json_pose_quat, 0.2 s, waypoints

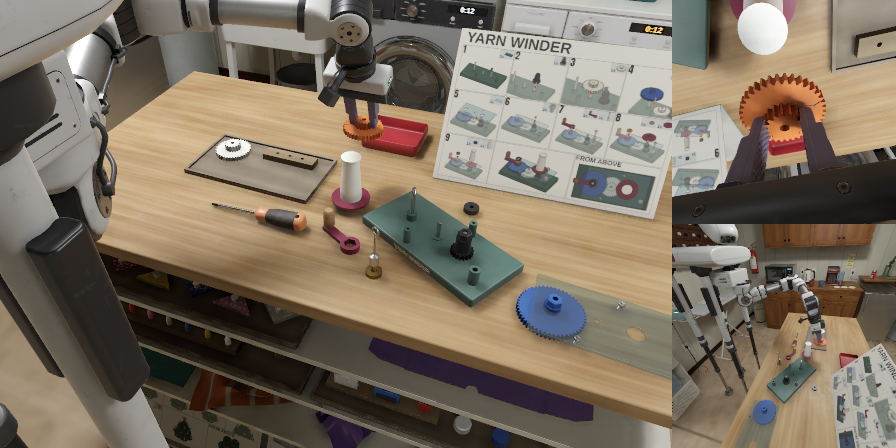R 781 -160 979, 33 1 -94, 0 100 1, 29. Base. Camera -60 -451 1470, 71 29 -64, 37 -93 -1
{"arm": {"position": [0.781, -0.160, 0.979], "rotation": [0.170, -0.001, 0.985, 0.003], "gripper": 0.029}, "base": [0.000, 0.000, 0.000]}

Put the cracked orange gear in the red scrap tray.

{"arm": {"position": [0.841, -0.147, 0.973], "rotation": [0.172, -0.001, 0.985, 0.002], "gripper": 0.019}}
